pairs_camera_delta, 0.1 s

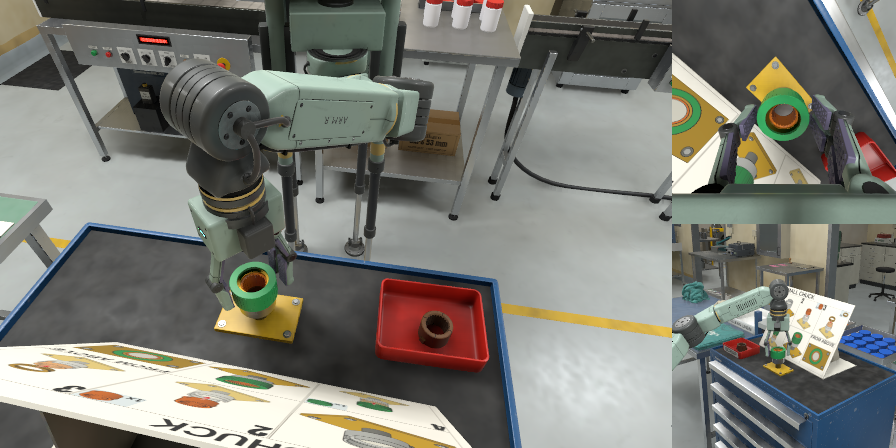R -106 74 519, -1 70 72, 79 -43 44, 68. Base. Camera 504, 2 -70 -71

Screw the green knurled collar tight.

position x=+0 y=+0 z=+0 rotation rx=+0.3 ry=-21.7 rz=-21.9 | base forward=+0 left=+0 turn_left=+0.0
